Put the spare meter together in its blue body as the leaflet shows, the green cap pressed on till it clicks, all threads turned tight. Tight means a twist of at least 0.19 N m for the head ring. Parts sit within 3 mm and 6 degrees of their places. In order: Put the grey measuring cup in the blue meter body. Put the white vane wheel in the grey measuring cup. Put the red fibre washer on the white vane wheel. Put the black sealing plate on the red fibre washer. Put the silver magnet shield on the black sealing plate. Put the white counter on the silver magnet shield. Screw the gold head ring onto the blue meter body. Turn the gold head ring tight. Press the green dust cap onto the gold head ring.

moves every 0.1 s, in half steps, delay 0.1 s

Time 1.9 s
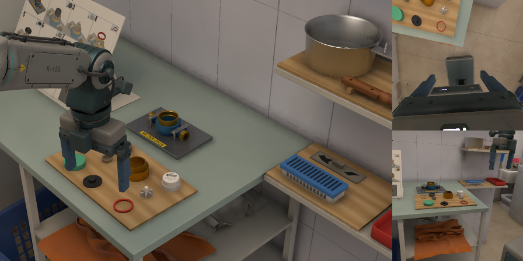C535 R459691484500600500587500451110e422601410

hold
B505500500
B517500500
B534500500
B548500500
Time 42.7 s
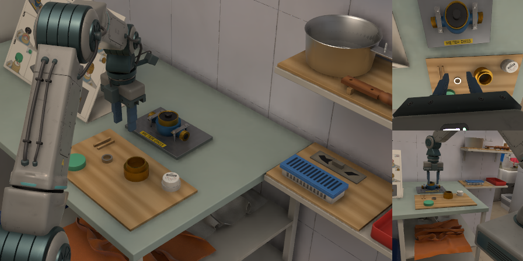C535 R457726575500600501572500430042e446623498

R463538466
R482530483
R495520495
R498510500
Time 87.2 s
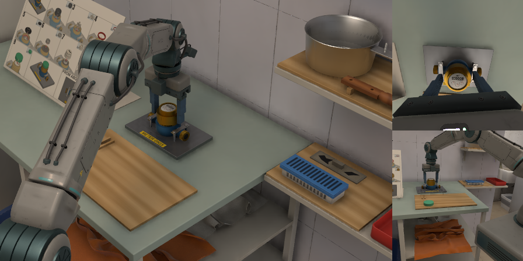C535 R486733601500600500591500458072e464653518

R500500500500386500500
R500500500500386500500
R500500500500388500500
R500500498500388500500
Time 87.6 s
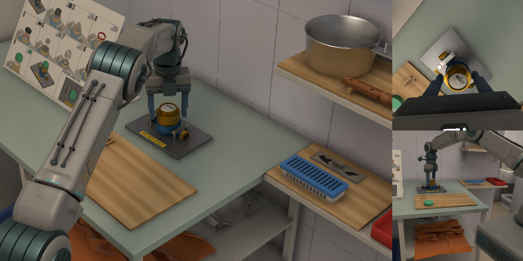C535 R486733601500600500594500535072e468654517

R500500498500386500500
R500500500500386500500
R500502500498386500500
R500500500500386500500
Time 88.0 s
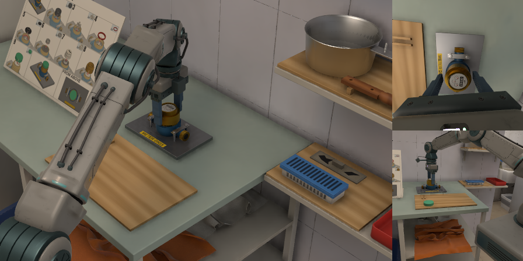C535 R486733601500600500542500591072e471655516

R500500500500394502500
R500498500500408502500
R500500500500440500500
hold
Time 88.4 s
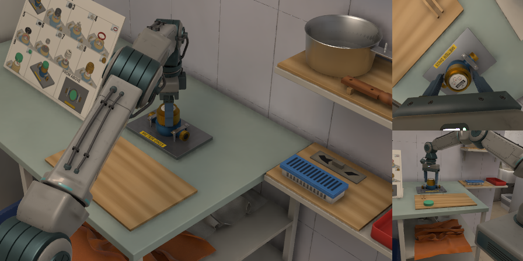C535 R486733601500600500481500598072e474656515

R498500500500494500500
hold
hold
R500500500500502500478
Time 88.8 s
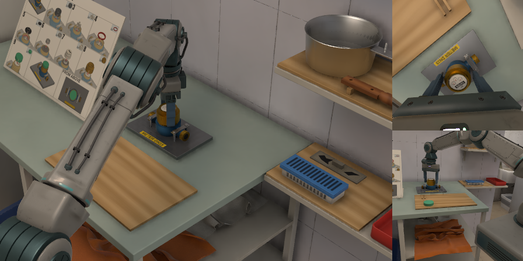C535 R486733601500600500478500598072e474656515

hold
R500500500500500500500
hold
hold
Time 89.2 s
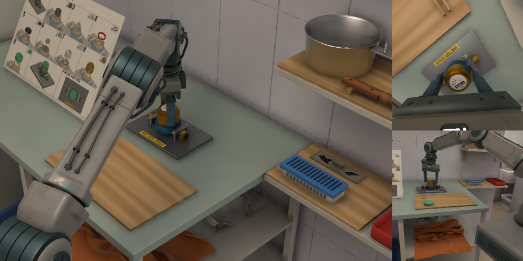C535 R486733601500600500479500598070e474656516

hold
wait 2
R500500498500510500500
R500500498500538500500
R500500498500568500500
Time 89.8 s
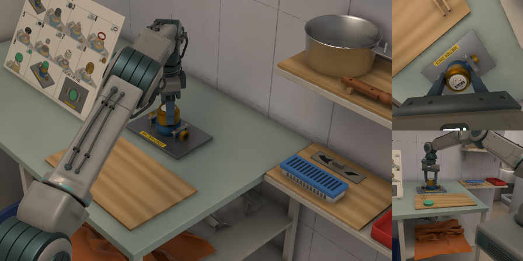C535 R486733601500600500483500599059e474656516

R500500498500592500500
R500500498500606498500
R500500498500614498500
R500500498500616498500
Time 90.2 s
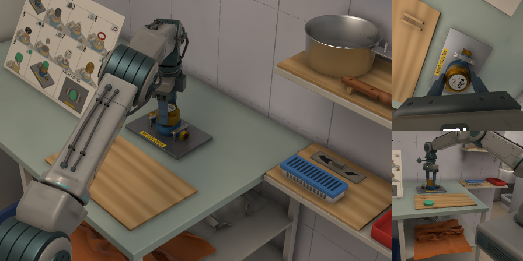C535 R486733601500600500545500589059e471655517

R500500498500614498500
R501500496500614498500
R501500496500614498500
R501500496500616498500
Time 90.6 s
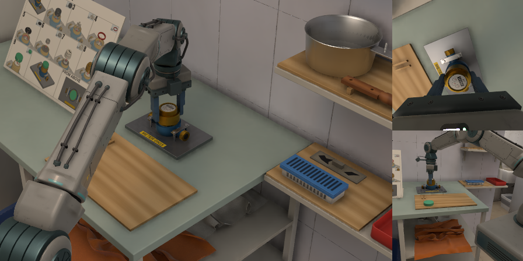C535 R486733601499600500595501532059e467654518

R501500496500614498500
R499500496499614498500
R499500496499614498500e484498504
R499500496499616498500
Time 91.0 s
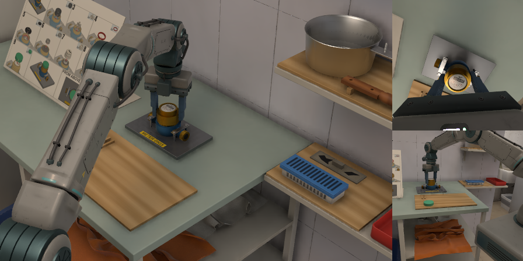C535 R486733601499600501590501456059e464654519

R499500496499614498500
R499500496499614498500
R499500496499614498500
R499498496498616500500
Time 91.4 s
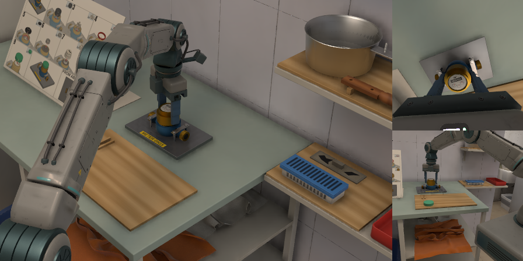C535 R486733601500600501533501406059e460653519

R499498498498614500500
R499498498498614500500
R499498498498614500500
R499498498498610500500
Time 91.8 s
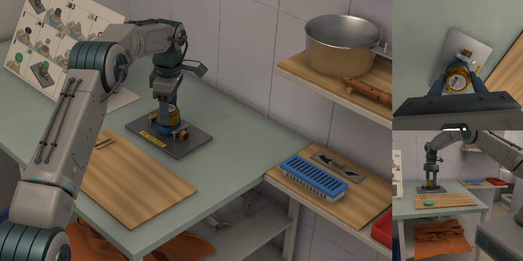C535 R486733601500600501457501410059e456654521

R498498500498598500500
R498498500498584500500
R498498500500570500500
R498498500500556500500
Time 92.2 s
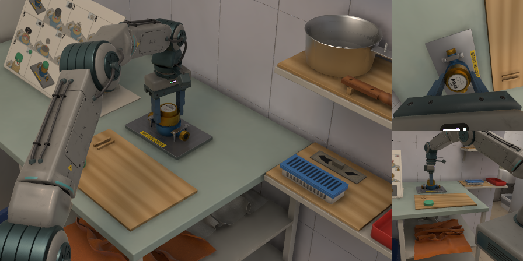C535 R486733601500600500411500454059e453655522

R500498500500542500500
R500498500500528500500
R500498500500516500500
hold
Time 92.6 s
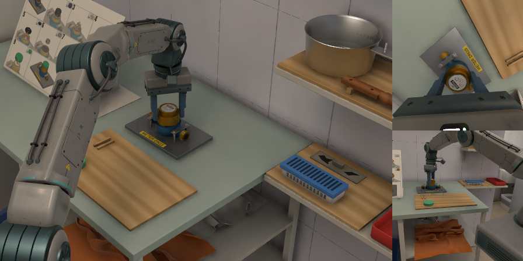C535 R486734601500600500402500478059e452655522

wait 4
R500496500
hold
hold
R500496500500502500515
hold
hold
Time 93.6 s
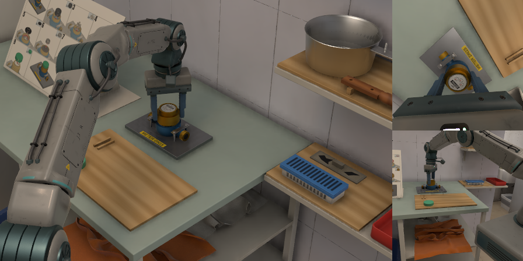C535 R486733601500600500402500479072e452655522

R500500498
R500498498
R500486498
R498470500
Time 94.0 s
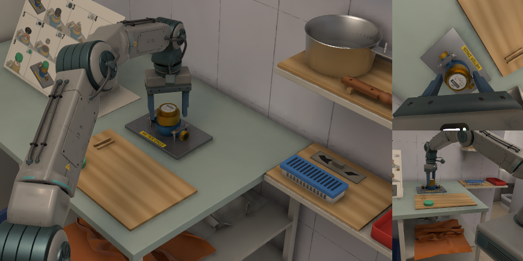C535 R486732600500600500402500480074e452655522

R498450500
R487442493500494500500
R467452477500480500500
R445468463500464500500
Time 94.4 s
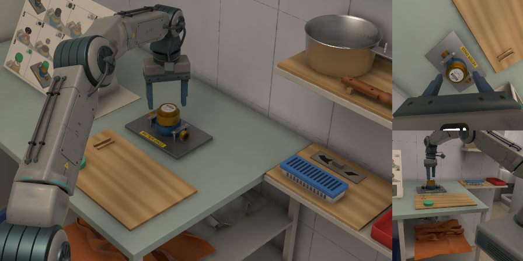C535 R484722599500600500403500475074e450649519

R435484456500452500500
R433492454500446500500
R433496454500440500500
R431496455500436500500
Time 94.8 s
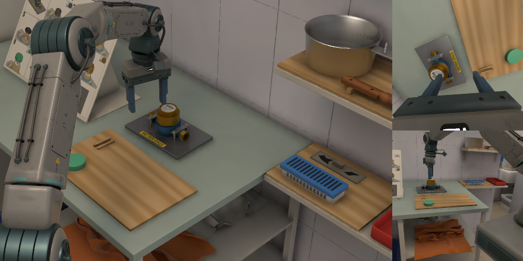C535 R470720590500600500418500442074e442635511

R431498455498430501500
R431500453498428501500
R433500454500424502500
R433500454500424500500
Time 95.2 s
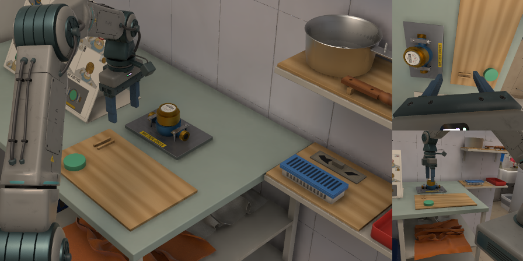C535 R457720581500600500456500410074e439626503

R433500456500422500500
R431504455498424500500
R433510454498426501500
R435520456498428501500
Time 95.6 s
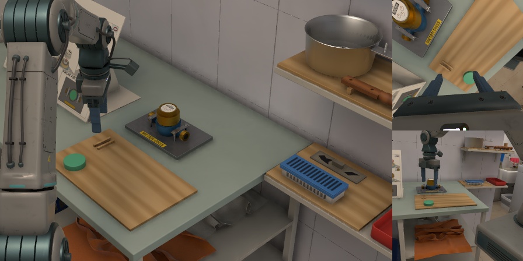C535 R443721572500600500508500400074e436620495

R440534460500430502500
R449548466500434500500
R461562474500440500500
R474564481500446500500
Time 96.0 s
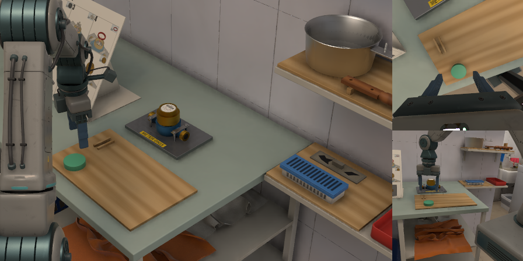C535 R432730565500600500552500414074e435620494

R488554491500452502500
R497536497500464502500
R500518500500480500500
R500508498
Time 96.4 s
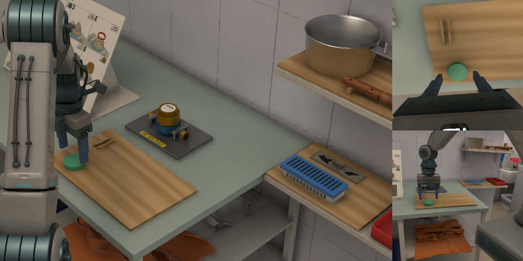C535 R431738564500600500572500430074e437622498

hold
R500500500
hold
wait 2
R500510500500500500495
